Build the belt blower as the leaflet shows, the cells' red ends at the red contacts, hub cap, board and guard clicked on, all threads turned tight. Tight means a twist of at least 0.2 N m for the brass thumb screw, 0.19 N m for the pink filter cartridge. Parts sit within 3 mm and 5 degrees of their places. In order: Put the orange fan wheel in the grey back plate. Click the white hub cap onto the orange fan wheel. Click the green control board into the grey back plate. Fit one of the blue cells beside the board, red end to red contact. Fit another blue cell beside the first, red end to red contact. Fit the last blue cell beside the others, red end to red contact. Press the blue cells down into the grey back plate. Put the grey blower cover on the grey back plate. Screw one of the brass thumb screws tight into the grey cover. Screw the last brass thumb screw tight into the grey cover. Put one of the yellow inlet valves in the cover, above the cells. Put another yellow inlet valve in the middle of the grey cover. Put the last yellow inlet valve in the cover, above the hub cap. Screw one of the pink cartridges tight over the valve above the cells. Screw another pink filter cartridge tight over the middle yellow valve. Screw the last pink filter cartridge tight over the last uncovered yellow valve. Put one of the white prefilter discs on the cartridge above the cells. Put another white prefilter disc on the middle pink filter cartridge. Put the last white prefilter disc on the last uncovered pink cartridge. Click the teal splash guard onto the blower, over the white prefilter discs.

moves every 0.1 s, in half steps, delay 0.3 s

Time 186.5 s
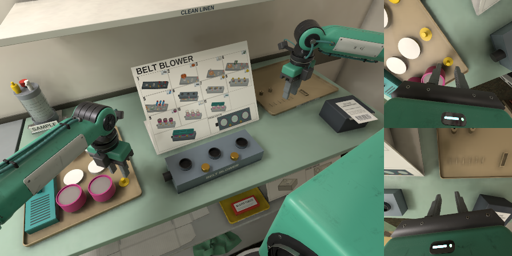C544 R583627417500600500582500557034e673586401 L440643346500600500594500466034e413574259

L500514500
hold
L501498497
hold
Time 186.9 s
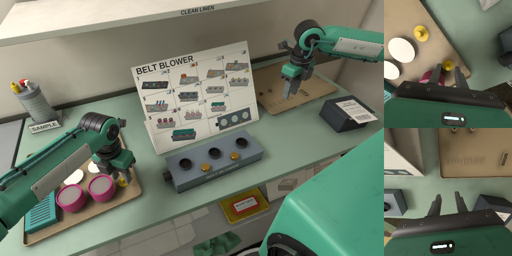C544 R583627417500600500582500557034e673586401 L440649346500600500594500466034e412577259

L501498497501500502475
hold
L502498499500500500500
hold
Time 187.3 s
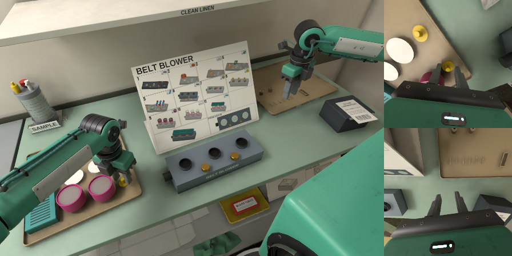C544 R583627417500600500582500557034e673586401 L440651346500600500594500466034e412578259

L502494499
L506474499500498500500
L516452501500496500500
L543440510500492500500e504474527
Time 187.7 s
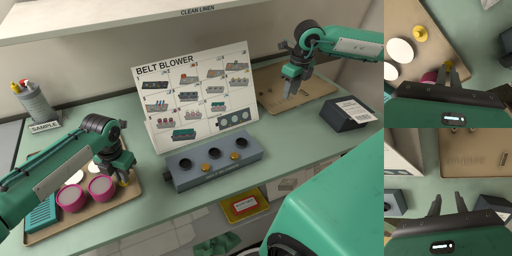C544 R583627417500600500582500557034e673586401 L440651346500600500594500466011e412577259

L574442519500486500500e508470547
R502498499 L604450529500478500500e513470572
L619462533500474500500
L626470534500470500500
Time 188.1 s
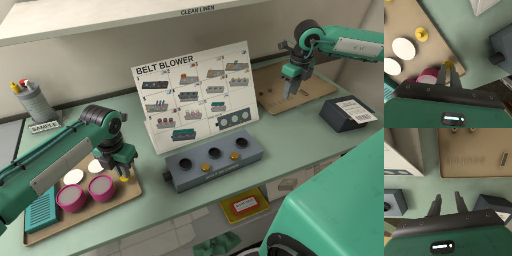C544 R583627417500600500582500557034e673586401 L444643347500600500595500469011e413574261

L628476533500468500500
L628484533500466500500e540480608
L628488533502466499500e549480609
L629490535502464499500e559484611
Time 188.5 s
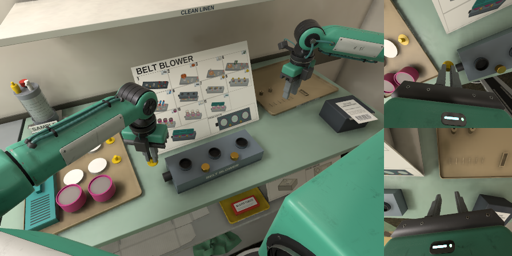C544 R583626418500600500582500557034e673587401 L464635353500600500599500484011e416569278

L626492534500466500500e567490610
L626496534500468500500e575490606
L628498533501470497500e580494599
L622500531501474497500e582498589
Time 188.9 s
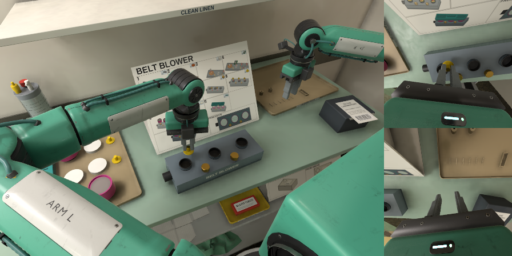C544 R583627418500600500582500557034e673586401 L494631362499600500599501512011e426565301

L610504528502478499500e581502578
L587508522502484499500e567504559
L563512516502490499500
L532508506
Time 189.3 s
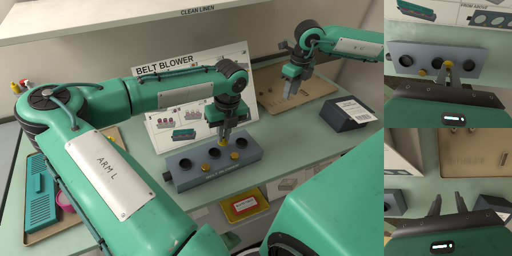C544 R583627418500600500582500557034e673586401 L518631369499600499595501531011e443563322

L510502502
hold
hold
hold
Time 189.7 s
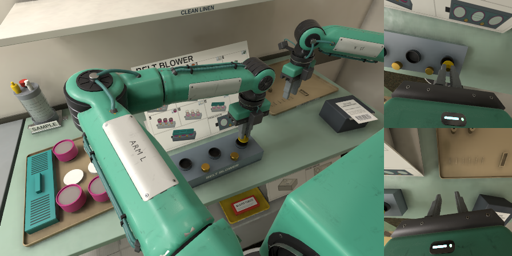C544 R584627418500600500582500557034e673586402 L535633374499600500591501541011e454563332

hold
L498498496
L496498496
hold
hold
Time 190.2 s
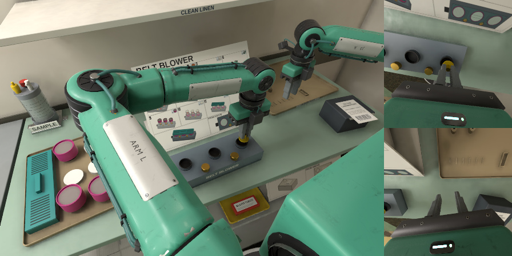C544 R584627418500600500582500557034e673586401 L535633374499600500591500540011e454564332

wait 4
L499500498
L499504498
L496508497
L496508497
